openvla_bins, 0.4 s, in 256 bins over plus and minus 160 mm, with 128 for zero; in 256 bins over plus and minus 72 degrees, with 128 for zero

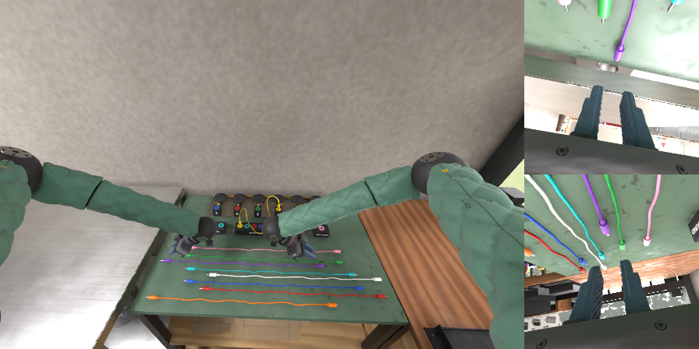R 197 315 795, 74 56 37, 4 -58 81, 21. L -364 303 811, -74 51 43, -7 58 -81, 21. Base. Camera 812, 0 -81 -58

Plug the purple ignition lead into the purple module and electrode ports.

128 151 142 128 128 128 48 126 150 144 128 128 128 48 128 128 128
